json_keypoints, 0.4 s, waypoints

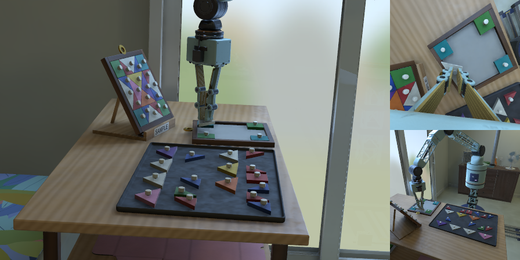R 910 -367 832, 0 1 -100, -80 60 1, 13. Camera 863 1669 1293, 4 -97 -25, -100 -5 4
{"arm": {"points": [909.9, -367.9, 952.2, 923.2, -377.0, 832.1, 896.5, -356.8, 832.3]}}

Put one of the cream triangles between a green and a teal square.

{"arm": {"points": [910.0, -367.9, 951.2, 921.2, -376.7, 831.2, 898.4, -359.1, 831.2]}}
